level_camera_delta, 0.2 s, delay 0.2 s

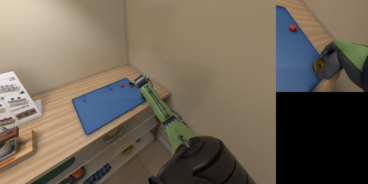R 50 540 581, 0 100 0, 43 0 90, 40, tips 16 21 124, 23 76 125, 6 76 125, -10 40 65. Base. Head -38 41. Camera 1431, 0 66 75, 100 0 0

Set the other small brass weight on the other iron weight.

R497501494500499500505t499496500i500501500m500501500r500500501 B500500500 E501500
